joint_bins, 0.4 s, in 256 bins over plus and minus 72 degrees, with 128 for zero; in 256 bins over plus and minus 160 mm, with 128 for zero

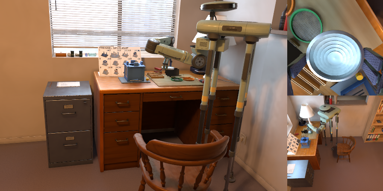R joints -34 104 77 127 71 91 85, 532 -196 131, -1 0 -100, 1 100 0, 111. Torso joints 604. Base. Camera -252 1900 576, 41 -86 -31, -89 -45 5

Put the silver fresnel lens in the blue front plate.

121 128 124 106 128 138 156 217 128 128 128 128
